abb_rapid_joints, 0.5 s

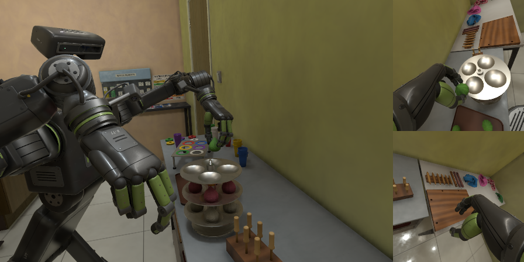R joints 113 78 -84 121 76 -94 59, 422 -363 271, 0 1 -100, 94 -34 0, 43, tips 15 17 125, 24 76 125, 6 76 125, -10 40 66, -22 39 59. L joints 115 49 -98 113 95 -57 42, 455 91 241, -11 -18 -98, -87 50 0, 28, tips 15 -24 124, 23 -67 125, 6 -67 125, -10 -41 63, -21 -39 57. Torso joints 409. Base. Camera 582 -655 479, -24 94 -25, 97 23 -7
T_ROB_R: MoveAbsJ [113.0,77.9,-83.8,120.6,76.2,-94.1,59.2], vmax, fine, tool0;
T_ROB_R: g_MoveTo 43.4;
T_ROB_R: Set_thumb [14.6,17.3,124.6];
T_ROB_R: Set_index [23.8,75.8,125.0];
T_ROB_R: Set_middle [6.2,75.7,125.3];
T_ROB_R: Set_ring [-9.5,40.2,65.9];
T_ROB_R: Set_little [-21.5,39.1,59.5];
T_ROB_L: MoveAbsJ [114.5,48.8,-98.3,113.3,95.1,-56.8,41.7], vmax, fine, tool0;
T_ROB_L: g_MoveTo 28.3;
T_ROB_L: Set_thumb [14.5,-23.6,124.3];
T_ROB_L: Set_index [23.5,-66.8,125.1];
T_ROB_L: Set_middle [5.9,-66.9,125.3];
T_ROB_L: Set_ring [-9.7,-40.5,62.6];
T_ROB_L: Set_little [-21.4,-39.2,56.6];
Set_torso [408.7];
Set_base [0.0,0.0,0.0];

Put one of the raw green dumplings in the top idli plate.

T_ROB_R: MoveAbsJ [113.1,78.0,-83.7,120.8,76.4,-94.2,59.3], vmax, fine, tool0;
T_ROB_R: g_MoveTo 43.6;
T_ROB_R: Set_thumb [14.7,18.0,124.7];
T_ROB_R: Set_index [23.8,75.9,125.0];
T_ROB_R: Set_middle [6.1,75.2,125.2];
T_ROB_R: Set_little [-21.2,39.2,58.9];
T_ROB_L: MoveAbsJ [111.8,32.7,-99.1,100.0,92.5,-53.9,45.5], vmax, fine, tool0;
T_ROB_L: g_MoveTo 13.4;
T_ROB_L: Set_thumb [14.4,-26.2,123.8];
T_ROB_L: Set_index [23.3,-66.3,125.6];
T_ROB_L: Set_middle [5.9,-65.3,125.1];
T_ROB_L: Set_ring [-9.9,-40.9,62.9];
T_ROB_L: Set_little [-20.9,-39.2,56.9];
Set_base [-0.1,0.1,0.0];
